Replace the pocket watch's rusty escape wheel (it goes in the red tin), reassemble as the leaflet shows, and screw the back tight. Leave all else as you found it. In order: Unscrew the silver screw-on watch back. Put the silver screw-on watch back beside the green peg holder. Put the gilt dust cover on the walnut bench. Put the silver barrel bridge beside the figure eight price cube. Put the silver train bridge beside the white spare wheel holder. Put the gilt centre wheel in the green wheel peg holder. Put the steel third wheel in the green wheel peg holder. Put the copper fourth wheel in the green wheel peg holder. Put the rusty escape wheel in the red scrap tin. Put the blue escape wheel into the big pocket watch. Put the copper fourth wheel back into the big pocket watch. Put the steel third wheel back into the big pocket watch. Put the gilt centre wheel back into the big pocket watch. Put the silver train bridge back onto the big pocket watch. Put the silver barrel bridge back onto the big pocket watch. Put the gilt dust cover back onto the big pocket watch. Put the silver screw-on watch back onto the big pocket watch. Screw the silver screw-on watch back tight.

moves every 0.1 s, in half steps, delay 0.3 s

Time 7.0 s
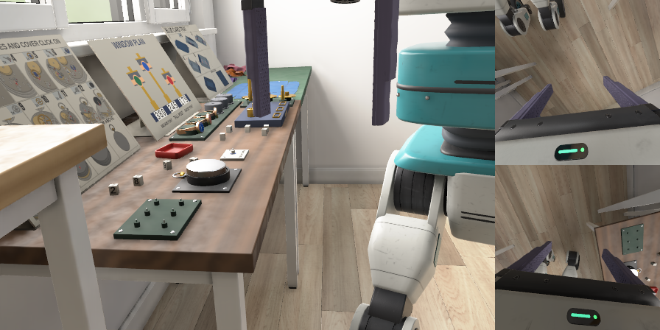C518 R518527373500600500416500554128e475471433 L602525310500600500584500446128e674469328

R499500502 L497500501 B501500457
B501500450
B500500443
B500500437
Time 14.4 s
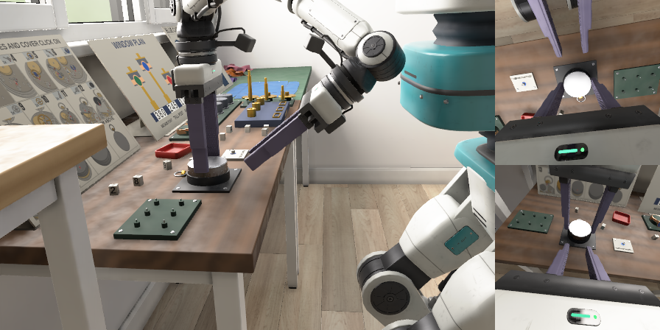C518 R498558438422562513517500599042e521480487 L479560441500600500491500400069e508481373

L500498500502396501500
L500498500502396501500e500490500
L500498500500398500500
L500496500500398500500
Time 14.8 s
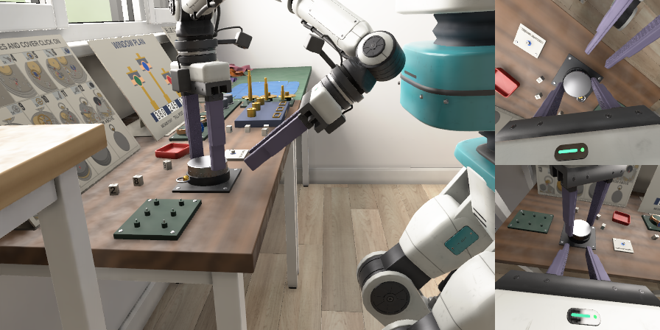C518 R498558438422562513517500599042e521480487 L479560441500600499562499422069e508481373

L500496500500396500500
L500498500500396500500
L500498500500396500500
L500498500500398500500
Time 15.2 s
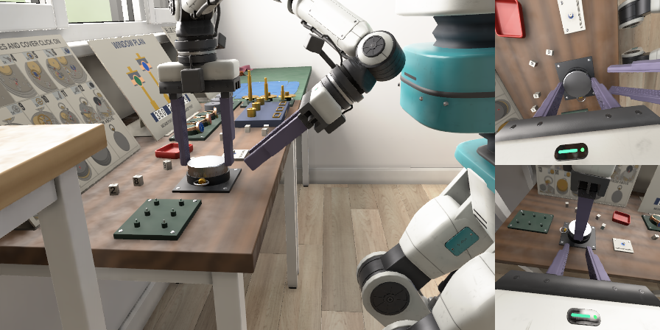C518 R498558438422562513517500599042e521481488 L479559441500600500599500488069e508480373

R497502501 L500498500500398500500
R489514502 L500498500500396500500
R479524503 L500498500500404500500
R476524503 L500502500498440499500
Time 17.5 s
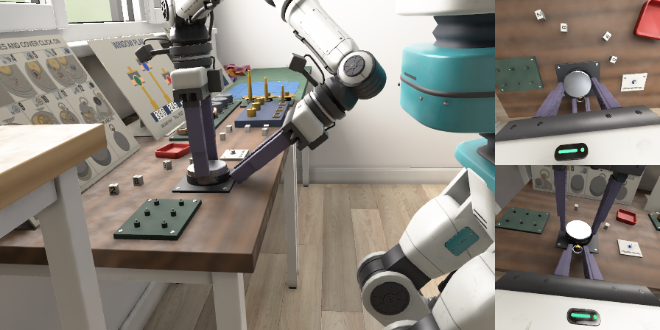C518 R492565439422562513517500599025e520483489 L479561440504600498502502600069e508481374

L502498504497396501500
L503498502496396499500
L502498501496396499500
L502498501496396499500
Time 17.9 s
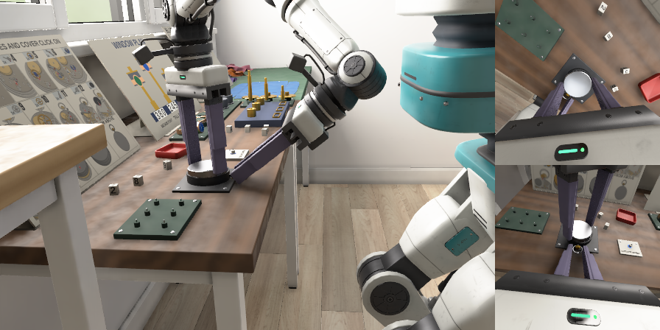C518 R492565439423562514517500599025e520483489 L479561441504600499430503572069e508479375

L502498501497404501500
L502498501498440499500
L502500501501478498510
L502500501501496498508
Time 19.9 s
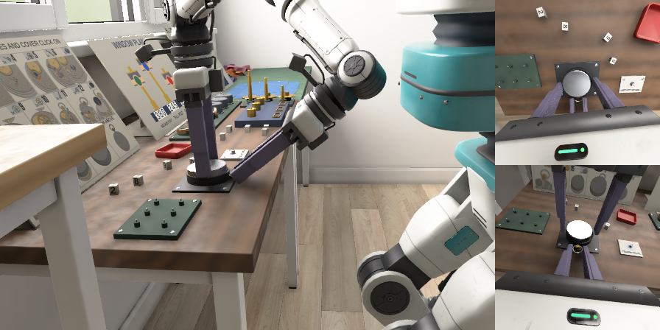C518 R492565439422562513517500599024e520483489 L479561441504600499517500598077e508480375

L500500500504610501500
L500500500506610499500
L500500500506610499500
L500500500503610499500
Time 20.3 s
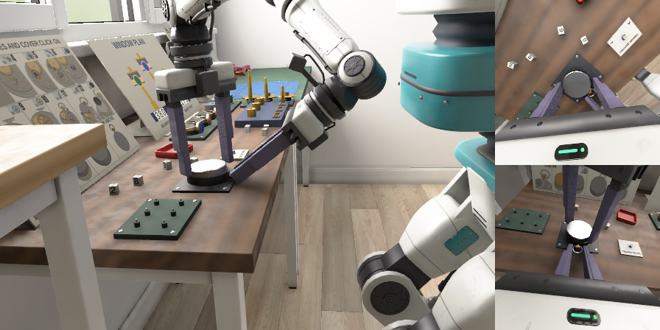C518 R492565439422562513517500599024e520483489 L479561441504600499585497553077e508481374

L500500500503610499500
L500500500506610499500e498496499
L501500498506608499500
L500500500506608499500
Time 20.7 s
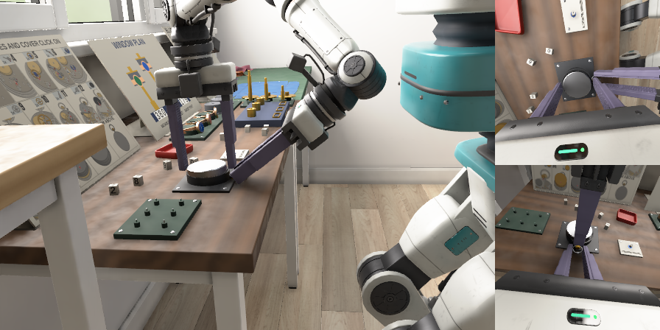C518 R492565439422562513517500599024e520483489 L479561441504600499596496473077e508483374

L500500500504610498500
L500500500503610499500
L502500501504610501500
L500500500506610499500
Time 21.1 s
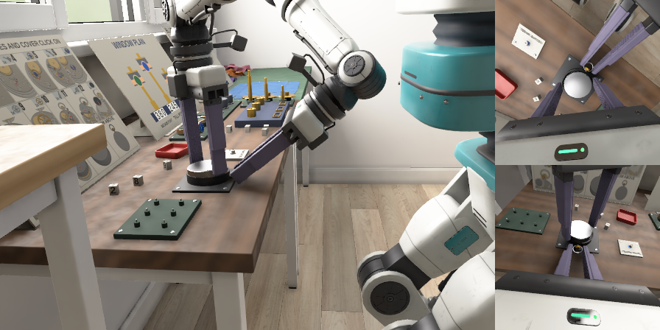C518 R492565439422562513517500599024e520483489 L479561441504600500545498411077e508483374

L498500499506610499500
L500500500504610501500
L500500500504602501500
L500500500503564499500
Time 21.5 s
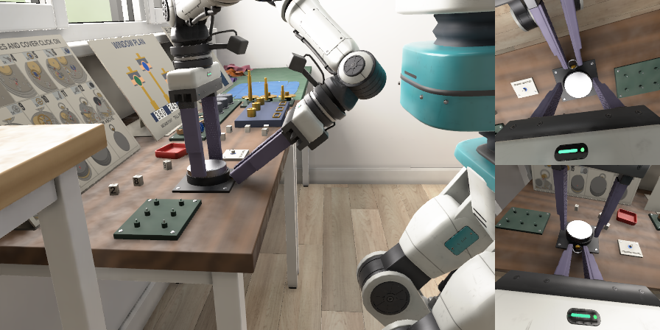C518 R492565439422562513517500599024e520483489 L479561441505600499464501407077e508484374

L500500500500522500500
hold
hold
hold
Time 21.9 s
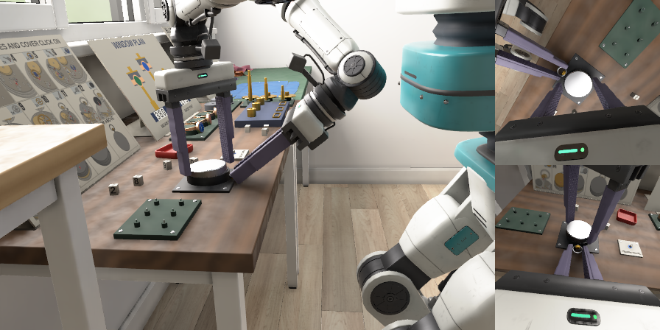C518 R492565439422562513517500599024e520483489 L479561441504600499418503443077e508484374

L500500500500500500483
hold
hold
hold
hold
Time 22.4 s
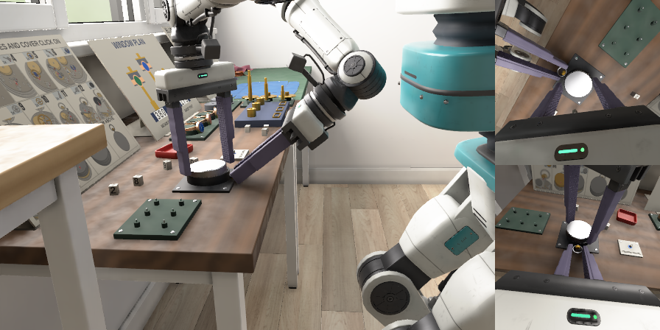C518 R492565439422562513517500599024e520483489 L479561441504600499418503443077e508484374

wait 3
L502500501498454499500
L502500501497408501500
L502500501496392499500e500490500
L502500501496390499500
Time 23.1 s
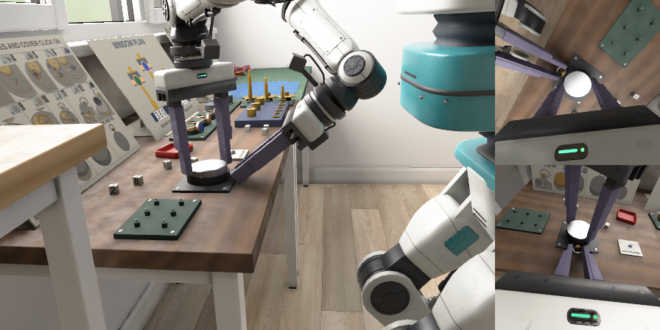C518 R492565439423562513517500599024e520483489 L479561441504600499420503440069e508484374

L502500501496390499500
L502500501497390501500
L502500501497390501500
L502500501497390501500
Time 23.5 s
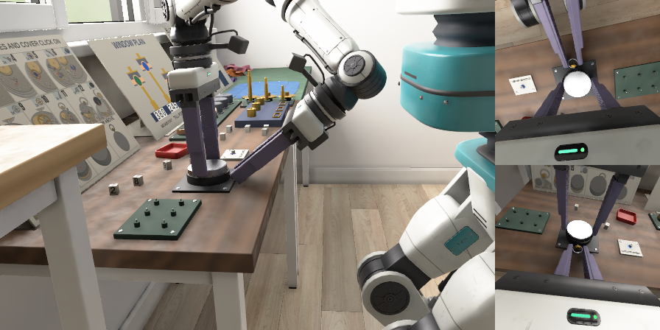C518 R492565439423562513517500599024e520483489 L479561441504600499489499401069e508483374

L502500501496390499500
L502500501496390499500
L502500501497390501500
L502500501497390501500
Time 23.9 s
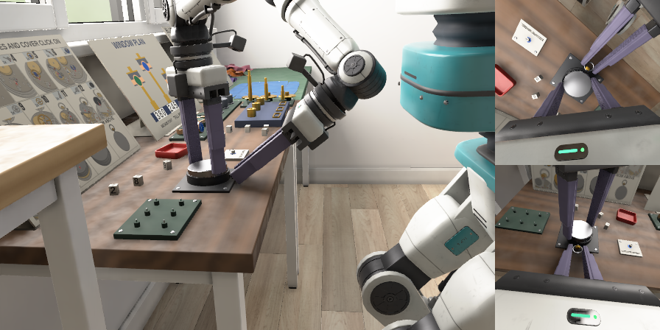C518 R492565439423562514517500599024e520483489 L479561441504600499566497425069e508483374

L502500501496390499500
L502500501496390499500
L502500501496390499500e499490504
L502500501497390501500
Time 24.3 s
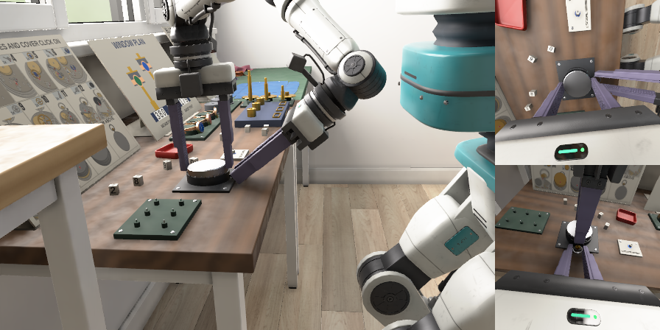C518 R492565439423562514517500599024e520483489 L479561441504600499600496499069e508482374

L502500501496390502500
L502500501496390499500
L502500501496390499500
L502500501496390499500
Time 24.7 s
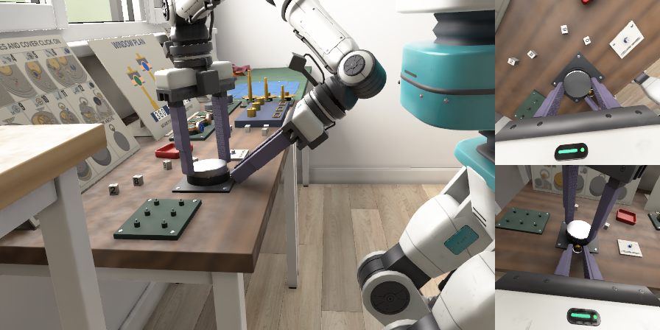C518 R492565439423562514517500599024e520483489 L479561441504600499568498573069e508481374

L502500501497390501500
L502500501497390501500
L502500501497390501500
L502500501496390499500e499492504
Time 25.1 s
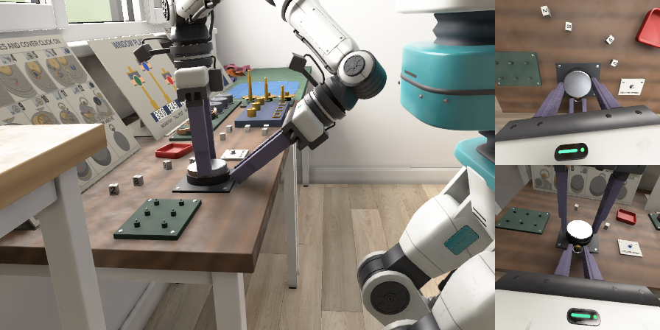C518 R492565439423562514517500599024e520483489 L479561441504600499492502600069e508480375

L502500501496390499500
L502500501496390499500
L502500501496390502500
L502500501496398502500
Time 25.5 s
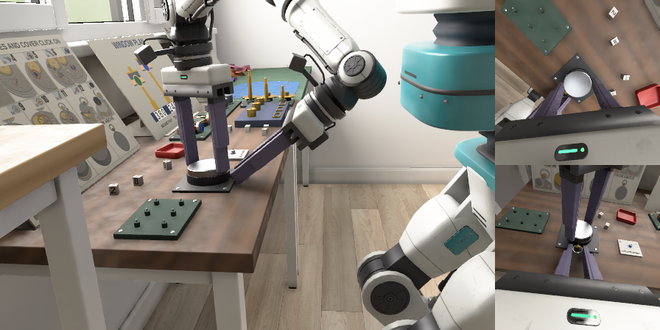C518 R492565439423562513517500599024e520483489 L479561441504600499421504561069e508479375

L502502501498436499500
L502502501498478499510
L502502501500498500508
hold
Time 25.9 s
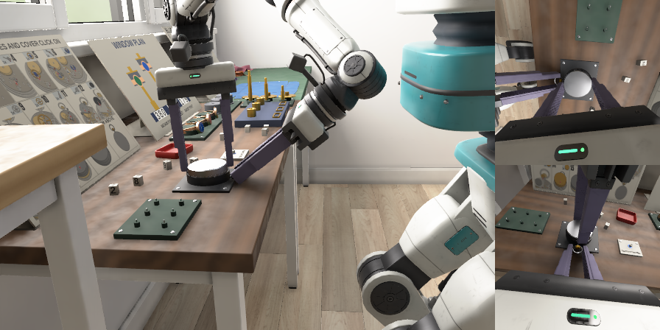C518 R492565439423562513517500599024e520483489 L479561441504600499401504489069e508477375

hold
L498500499500508500500
L498500499503546499500
L498500499504588501500
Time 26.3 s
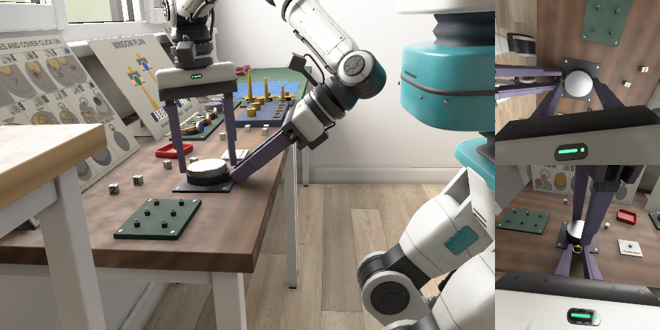C518 R492565439422562513517500599024e520483489 L479561441504600499401504485077e508478375

L499500497504606501500
L500500500504610501500
L500500500506610499500
L500498500504610498500e499498504
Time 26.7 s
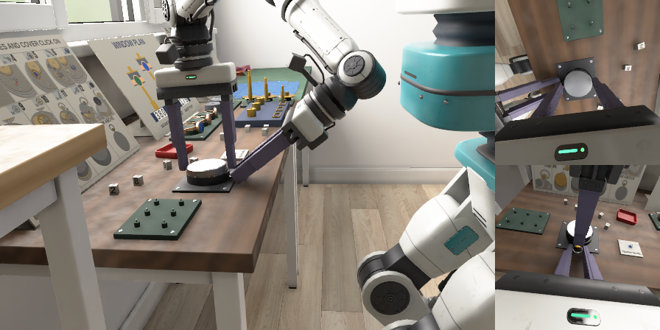C518 R492565439422562513517500599024e520483489 L479561441504600499404504529077e508478375

L500500500504610501500
L499500502504610501500
L500500500506610499500
L500500500506610499500
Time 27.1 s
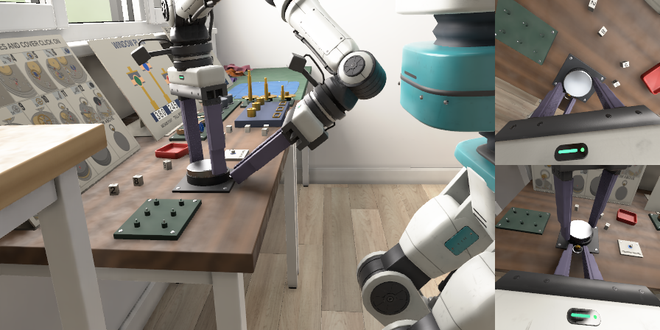C518 R492565439422562513517500599024e520483489 L479561441505600499457503590077e508479375

L500500500504610501500
L500500500504610501500
L500500500506610499500
L500500500504608498500
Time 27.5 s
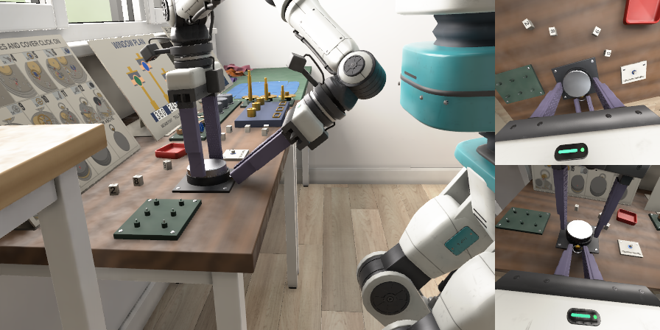C518 R492565439422562513517500599024e520483489 L479561441504600499538499592077e508481374

L500500500504608501500
L500500500506610499500
L500500500506610499500
L500500500504610498500e499496502
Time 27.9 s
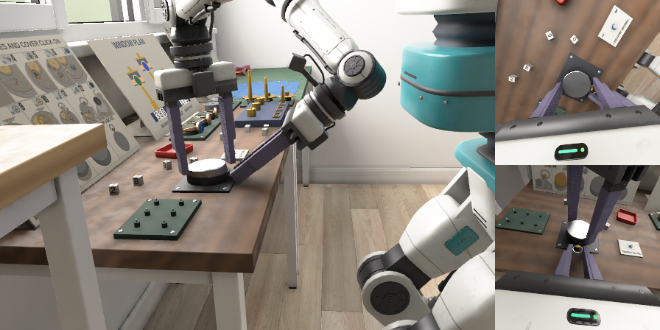C518 R492565439422562513517500599024e520483489 L479561441504600499594496534077e508482374

L500500500503610499500
L500500500504610501500
L502500501506610499500
L500500500506610499500
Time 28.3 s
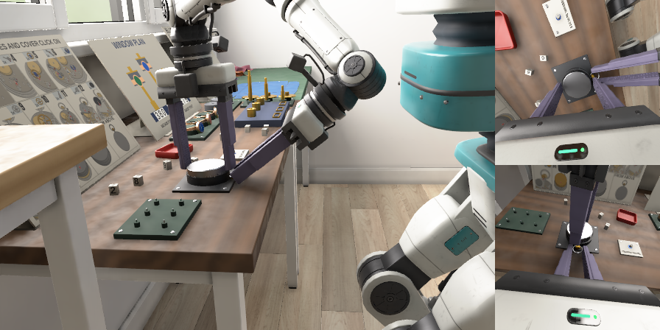C518 R492565439422562513517500599024e520483489 L479561441505600499588496453077e508483374

L500500500506610499500
L500500500503610499500
L498500499504610501500
L500500500506610499500
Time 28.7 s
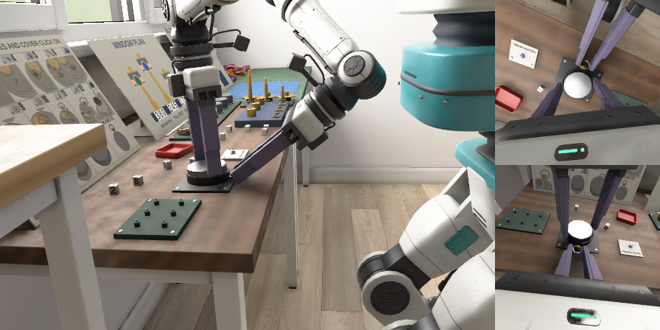C518 R492565439422562513517500599024e520483489 L479561441504600500525499403077e508483374

L500500500506610499500
L500500500503602499500
L500500500502564501500
hold
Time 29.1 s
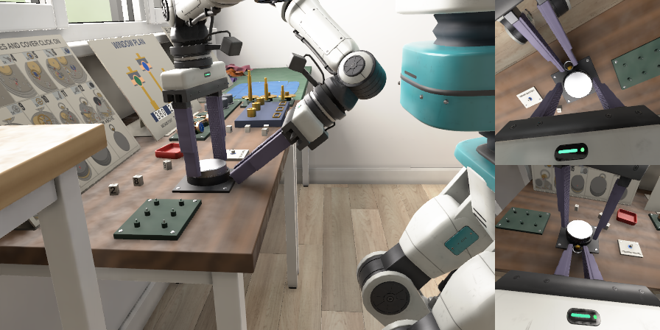C518 R492565439422562513517500599024e520483489 L479561441505600500445502417077e508484374

hold
hold
L500500500500500500483
hold
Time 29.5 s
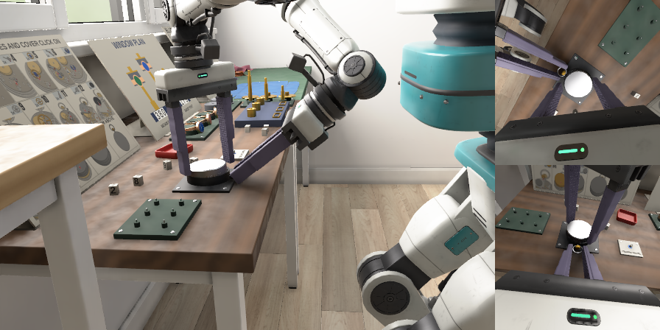C518 R492565439422562513517500599024e520483489 L479561441504600499417503444077e508485374

hold
hold
hold
hold
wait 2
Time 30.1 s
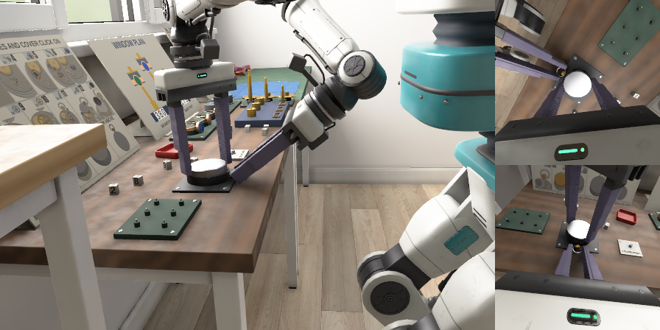C518 R492565439422562513517500599024e520483489 L479561441504600499417503444069e508485374

L502500501498456499500
L502500501496410499500e500490500
L502500501496394499500
L502500501496396499500
L502500501497396501500
L502500501497394501500
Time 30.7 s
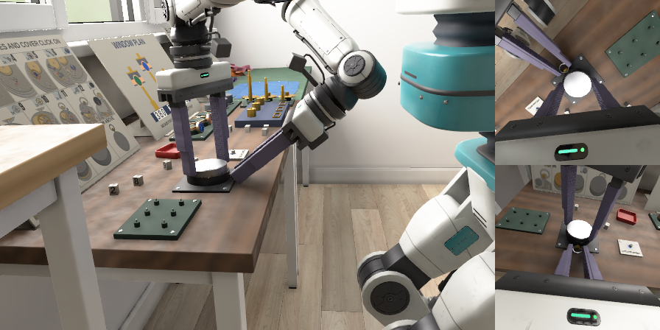C518 R492565439423562513517500599024e520483489 L479561441504600499440502420069e508484374

L502500501496394499500
L502500501496394499500
L502500501497394501500
L502500501497394501500
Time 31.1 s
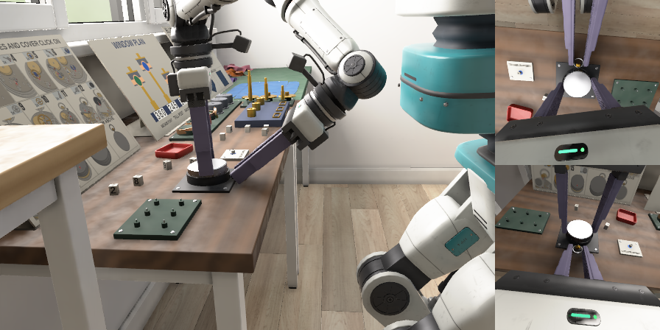C518 R492565439423562514517500599024e520483489 L479561441504600499515499401069e508483374

L502500501496394499500
L502500501496396499500
L502500501497396501500
L502500501497394501500
